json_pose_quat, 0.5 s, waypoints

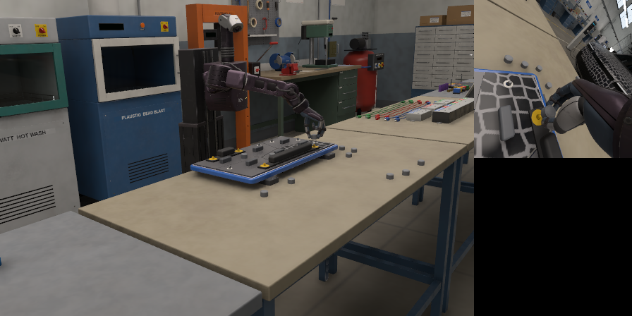R 551 -259 92, 0 0 -100, 90 43 0, 18, tips 13 23 105, 20 54 105, 5 53 105, -8 34 52, -18 33 47. Base. Camera 1048 -1898 468, -44 86 -26, 89 45 -3
{"arm": {"position": [0.551, -0.259, 0.092], "rotation": [0.000, 0.532, 0.847, 0.000], "gripper": 0.018, "thumb": [0.013, 0.023, 0.105], "index": [0.020, 0.054, 0.105], "middle": [0.005, 0.053, 0.105], "ring": [-0.008, 0.034, 0.052], "little": [-0.018, 0.033, 0.047]}, "base": [0.000, 0.000, 0.000]}

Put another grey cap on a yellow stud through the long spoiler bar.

{"arm": {"position": [0.552, -0.259, 0.076], "rotation": [-0.001, 0.531, 0.847, -0.001], "gripper": 0.004, "thumb": [0.013, 0.029, 0.103], "index": [0.019, 0.050, 0.105], "middle": [0.005, 0.052, 0.105], "ring": [-0.008, 0.034, 0.053]}, "base": [0.000, 0.000, 0.001]}
